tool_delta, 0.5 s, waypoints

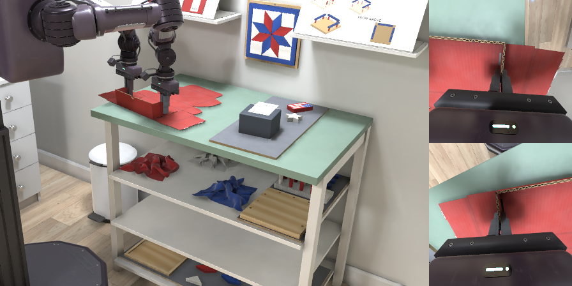R -159 698 1774, -1 100 -2, -67 0 74, 2. L -317 696 1932, -2 100 -3, -72 1 69, 2. Base. Camera 730, 2 42 91, 100 -4 0

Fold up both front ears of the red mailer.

R500500501500501500538 L500500500499499500538 B500500500
